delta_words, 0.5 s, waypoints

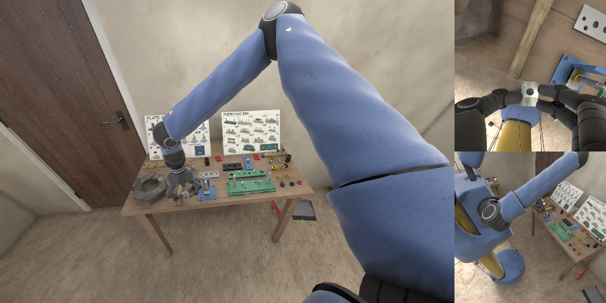R -198 617 441, 1 100 2, 90 -1 44, 23, tips 0 -24 159, 15 21 160, -15 21 161. Base. Head -14 38. Camera 1502, 0 62 78, 100 0 0

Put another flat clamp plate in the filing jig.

R right 65 up 50 away 17 tipnear 1 cw 16 close 15t500503498i500496498m500496498 B500500500
